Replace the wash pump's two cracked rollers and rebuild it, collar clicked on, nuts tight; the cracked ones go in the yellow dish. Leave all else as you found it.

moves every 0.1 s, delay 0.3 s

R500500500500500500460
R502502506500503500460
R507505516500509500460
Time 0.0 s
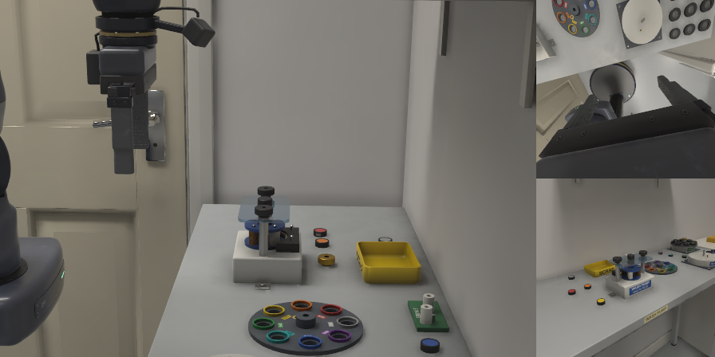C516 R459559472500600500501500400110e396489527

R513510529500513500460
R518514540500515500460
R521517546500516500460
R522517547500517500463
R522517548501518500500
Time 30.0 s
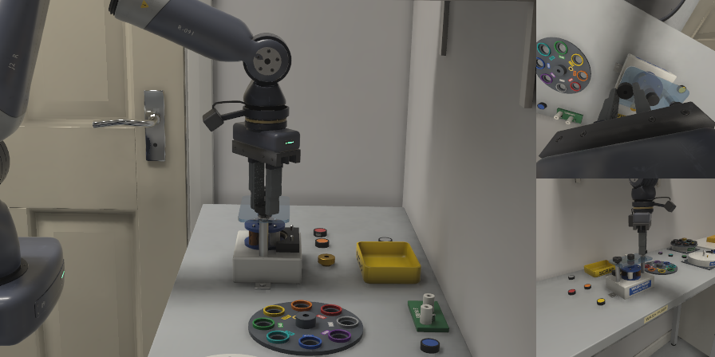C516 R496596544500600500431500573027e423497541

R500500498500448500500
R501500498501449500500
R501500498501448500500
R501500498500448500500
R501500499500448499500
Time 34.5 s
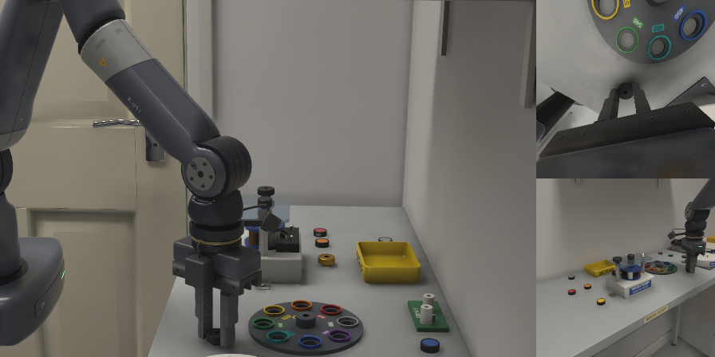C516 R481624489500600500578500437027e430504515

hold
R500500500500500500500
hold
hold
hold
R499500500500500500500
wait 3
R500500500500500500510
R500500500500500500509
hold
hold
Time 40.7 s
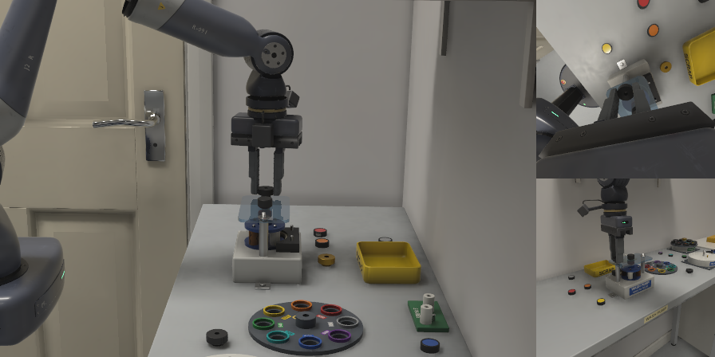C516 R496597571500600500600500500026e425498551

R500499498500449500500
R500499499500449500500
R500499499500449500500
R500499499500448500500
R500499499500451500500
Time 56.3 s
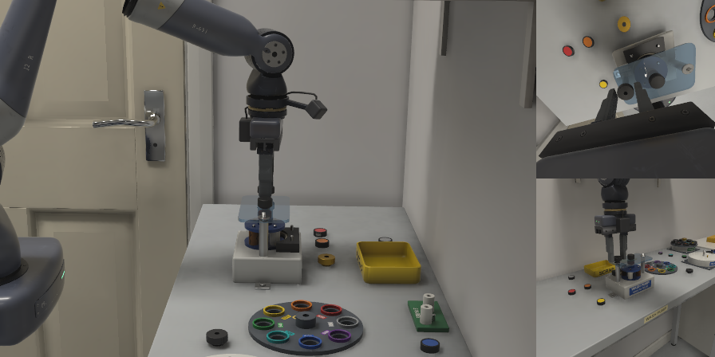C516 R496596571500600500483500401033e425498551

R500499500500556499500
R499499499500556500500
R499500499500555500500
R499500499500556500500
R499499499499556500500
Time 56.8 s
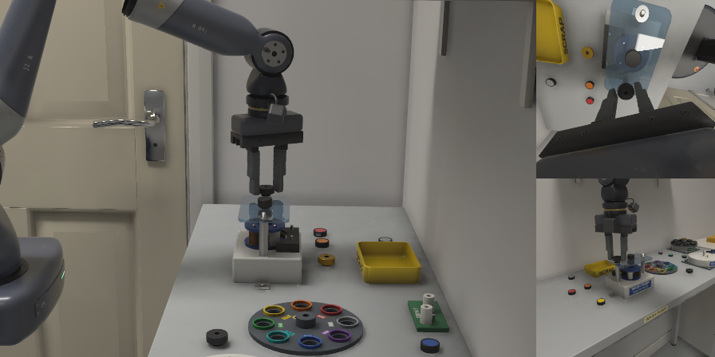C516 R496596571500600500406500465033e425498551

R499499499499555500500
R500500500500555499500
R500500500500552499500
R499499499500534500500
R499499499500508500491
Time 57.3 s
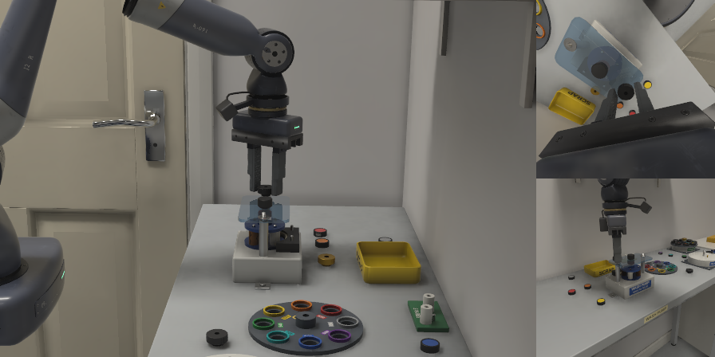C516 R496596571500600500429500570033e425498551

R499499499500479500500
R499499500500455500500
R499499499500445500500
R499499499501444500500
R499499499501444500496
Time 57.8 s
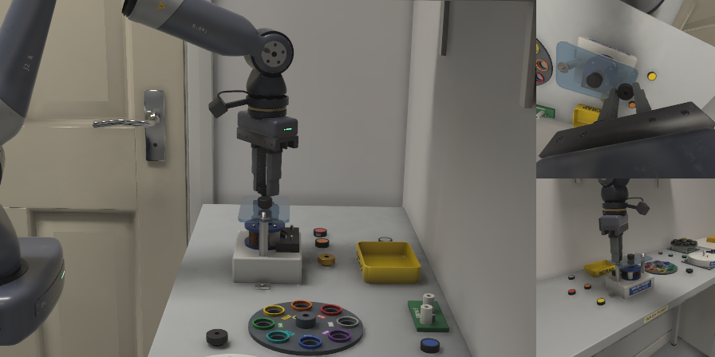C516 R496596571500600500427500568027e425498551

R499499499500444500500
R499499499500444500500
R499499499500444500500
R499499499500444500500
R499499499500444501500
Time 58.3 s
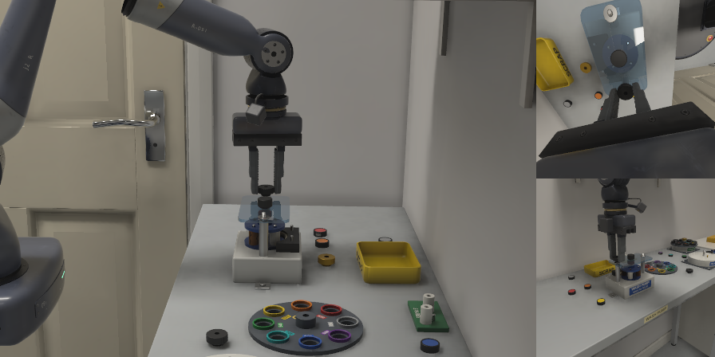C516 R496596571500600500402500481027e425498551

R499499499500445501500
R499499499501444500500
R499499499501443500500
R499499499500444500500
R499499499500444500500
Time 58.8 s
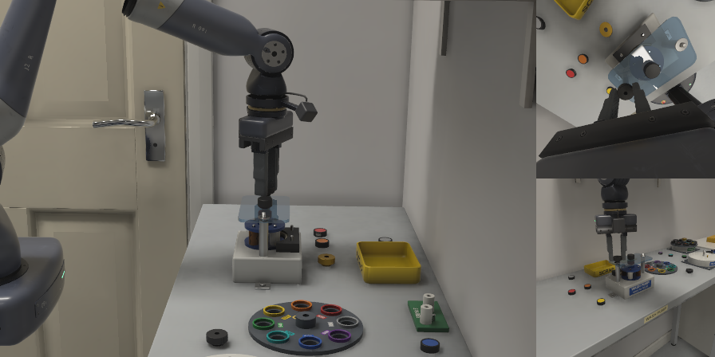C516 R496596571500600500477500403027e425498551

R499499499500444501500
R499499499500444501500
R499499499501444500500
R499499499501444500500
R499499499500444500500
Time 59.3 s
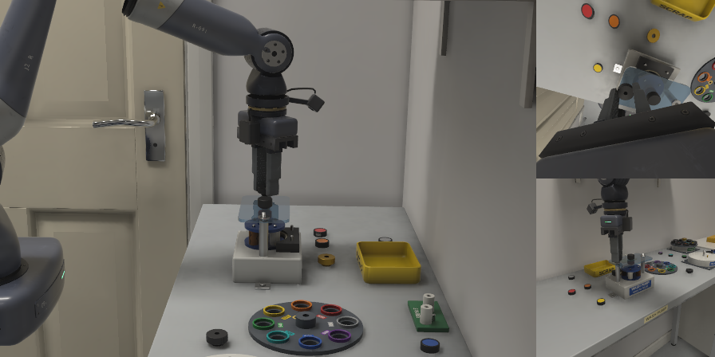C516 R496596571500600500565500424027e425498551

R499499499500444500500
R499499499500445501500
R499499499500444501500
R499499499500444500500
R499499499500444500500
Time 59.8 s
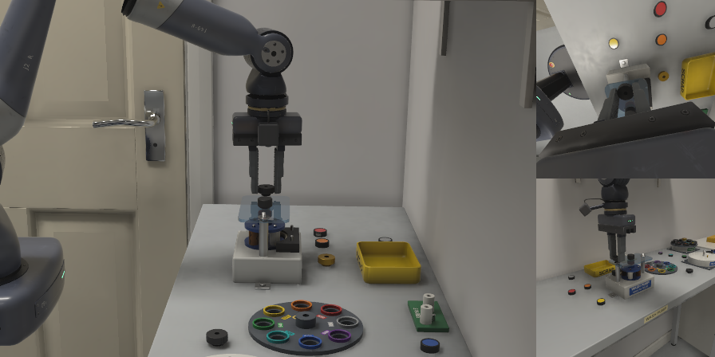C516 R496596571500600500596500528027e425498551

R499499499500444500500
R499499499501444500500
R499499499500448501500
R499499499500467500500
R499499499500488500500
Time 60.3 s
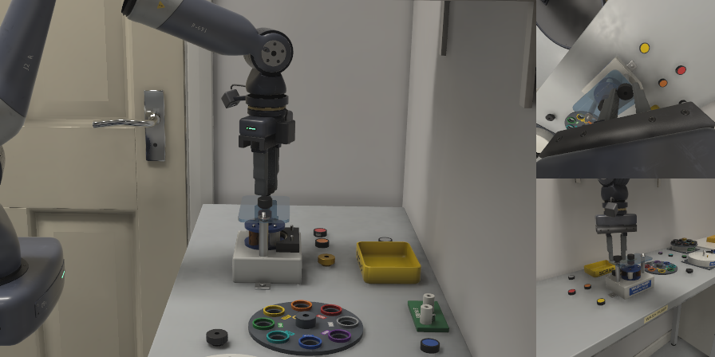C516 R496596571500600500535500594027e424498551

hold
hold
R499499499500523500510
R499499499500546500506
R500499499500556500500
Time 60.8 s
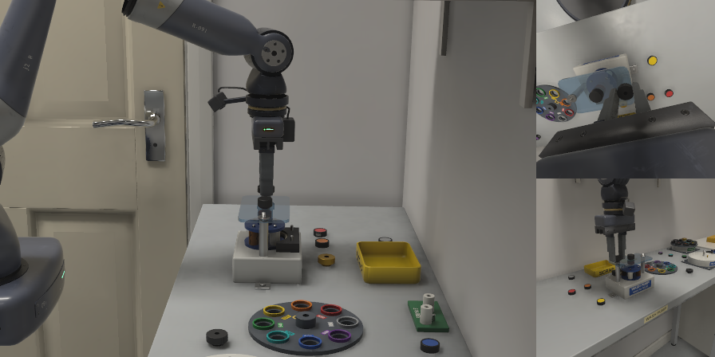C516 R496596571500600500495500600027e425498551

R500500500500556500500
R499500500500556500500
R499500499499556500500
R499499499499556500500
R499499500500556500500
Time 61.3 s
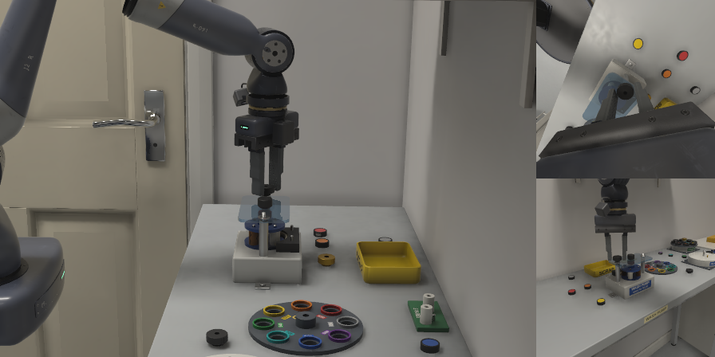C516 R496596571500600500572500569033e425498551

R499499500500556499500
R499500499499556500500
R499499499500556500500
R500499499500557500500
R499499499500556500500
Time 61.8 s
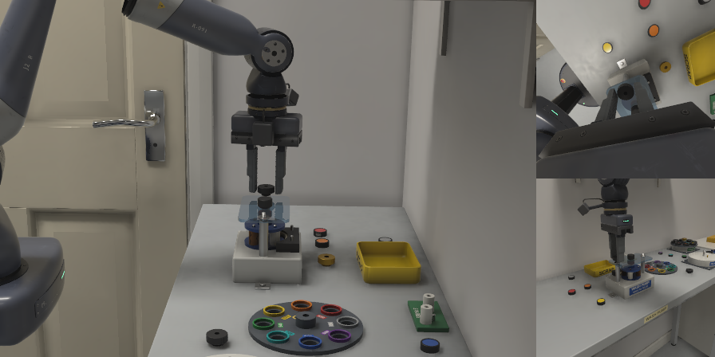C516 R496596571500600500593500463033e425498551

R499500499499556500500
R499500499499555500500
R500500500500556499500
R500499500500556499500
R499499499500555500500
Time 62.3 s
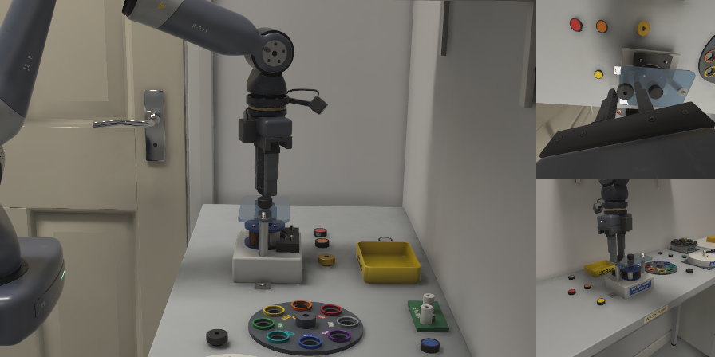C516 R496596570500600500514500401033e425498551

R499499499500556500500
R499499499500557500500
R499499500500556500500
R500500500500556500500
R500500499499555499500
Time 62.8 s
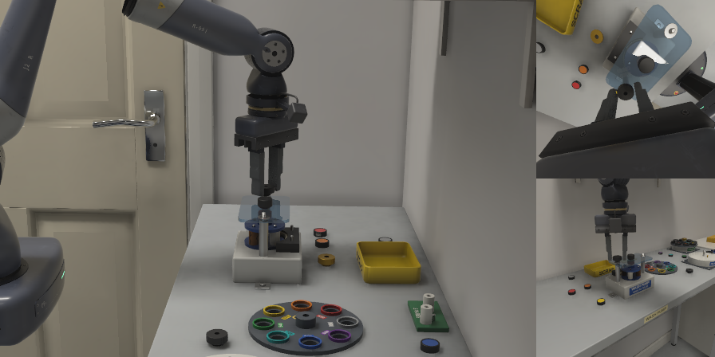C516 R496596571500600500422500438033e425498551

R499499499499556499500
R499499499500557500500
R499499499500557500500
R499500499500556500500
R499499500500552500500
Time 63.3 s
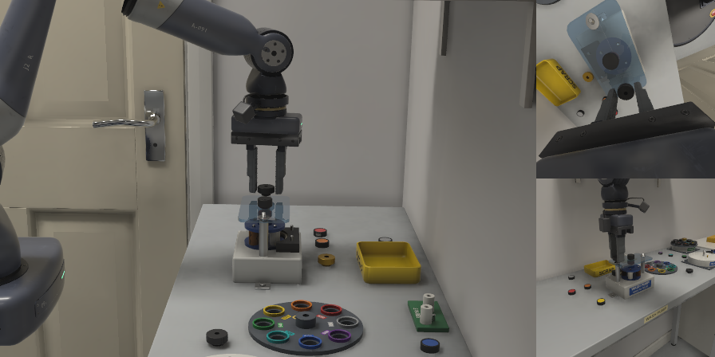C516 R496596571500600500407500537033e425498551

R500499500500532500500
R500499499500508500491
R499500499500480500500
R499500499500459500500
R499500499500449500500
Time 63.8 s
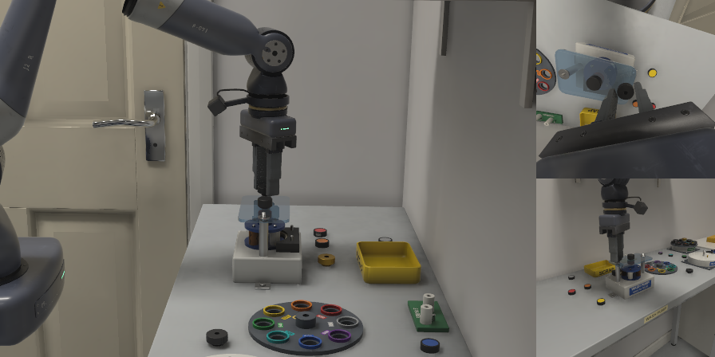C516 R496596571500600500452500588032e425498551

R499500499500448500500
R499500499500448500500
R499500499501447500500
R499500499501447500500
R499500499501447500500
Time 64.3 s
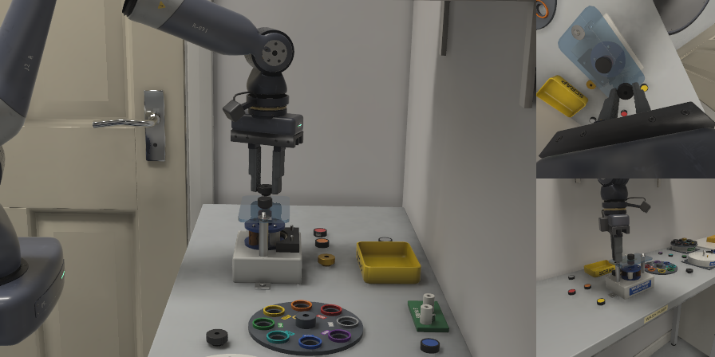C516 R496596571500600500402500519026e425498551

R500500499500448500500
R500500499500448500500
R500500499500447500500
R500500499501447500500
R500500499501447500500
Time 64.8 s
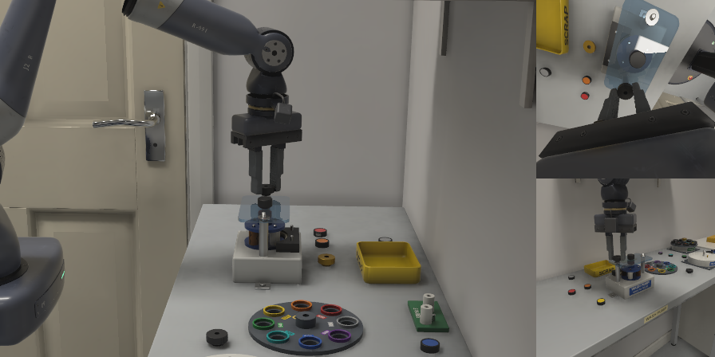C516 R496596571500600500429500429026e425498551

R500500499500448500500
R500500499500448500500
R500500499501448500500
R500500499501448500500
R500500499500448500500
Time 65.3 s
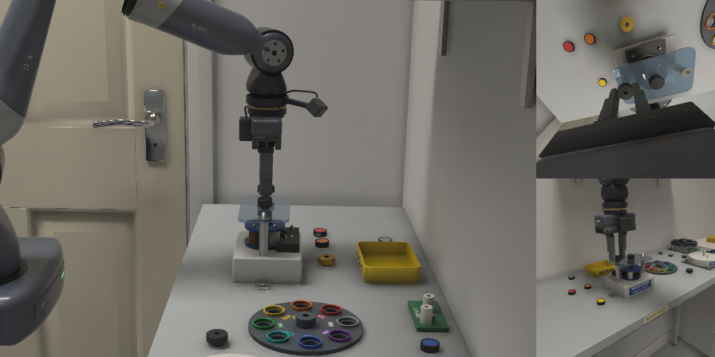C516 R496596571500600500510500401026e425498551

R500500500500447500500
R500500500500447500500
R500500500501447500500
R500500500501448500500
R499499500500447500500
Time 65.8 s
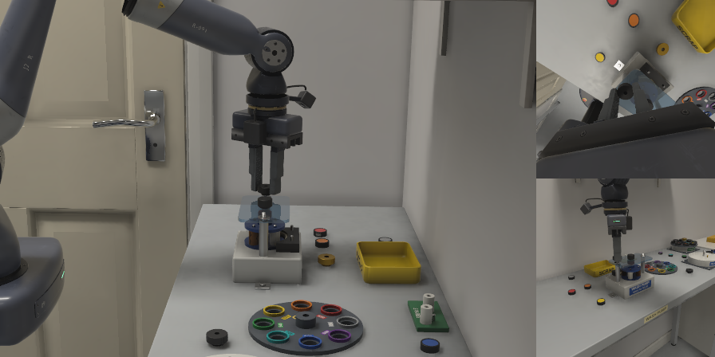C516 R496596570500600500588500453026e425498551

R499499499500448500500
R499499499501447500500
R500498499501448500500
R500498500500448500500
R499498500500451500500
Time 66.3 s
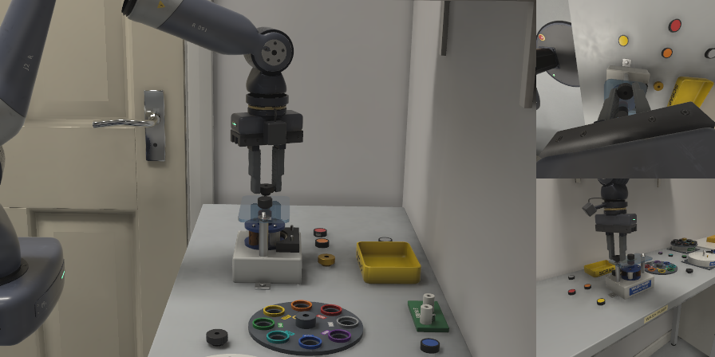C516 R496596571500600500583500555026e424498551

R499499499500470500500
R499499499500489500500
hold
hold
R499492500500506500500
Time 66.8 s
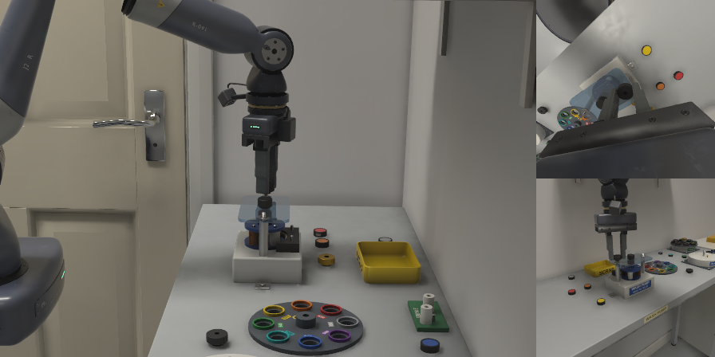C516 R496595571500600500532500595026e424498551

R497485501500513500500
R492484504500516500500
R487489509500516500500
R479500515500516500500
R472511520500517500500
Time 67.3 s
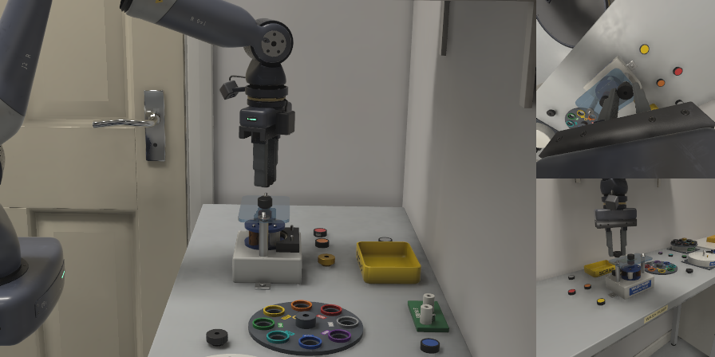C516 R495591571500600500546500589027e422497550

R468521523500517500500
R469528523500517500500
R473534520500517500500
R477539516501517500500
R482542512501517500500
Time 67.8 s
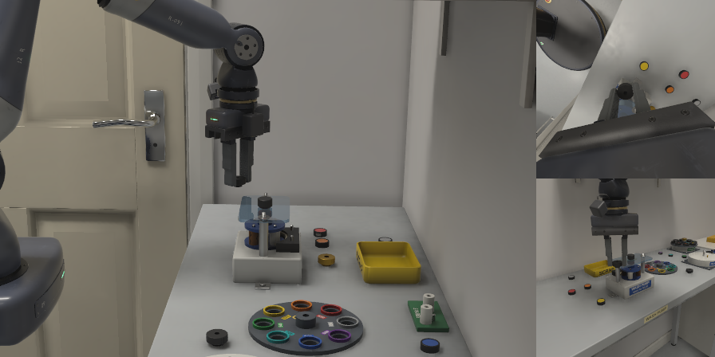C516 R481598582500600499571501570026e416495554

R488541508500516500500
R494534504500516500500
R497524501500516500500
R499514499500516500500
R500508499500514499500
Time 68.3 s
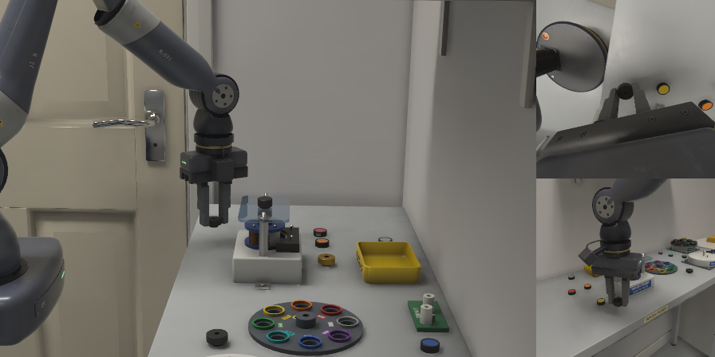C516 R473618588500600499588501548026e421498560

R500503499501509499500
hold
hold
hold
hold
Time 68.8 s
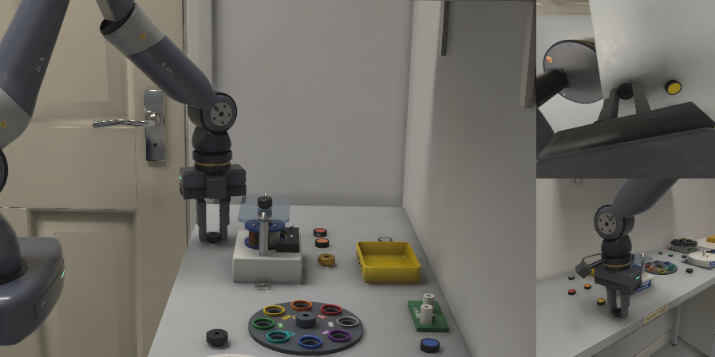C516 R473624588500600500597500526026e425501562

R500499499500500500500
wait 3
R499500500500500500509
hold
hold
R500499499
R500496499500502500500
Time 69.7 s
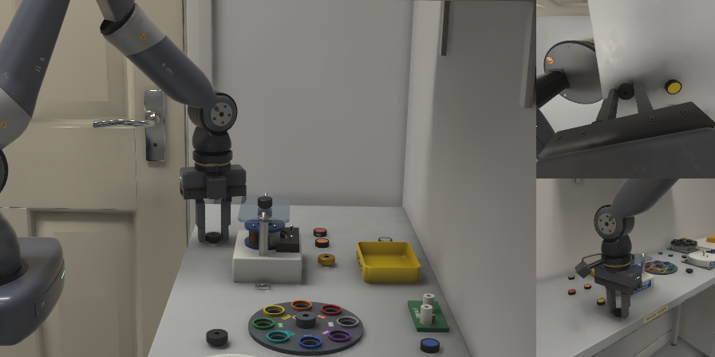C516 R473624589500600500597500525035e425501562

R499489499500508500500
R499483499500515500500
R500479498500517500500
R501478497500518500500
R501477496500518500500
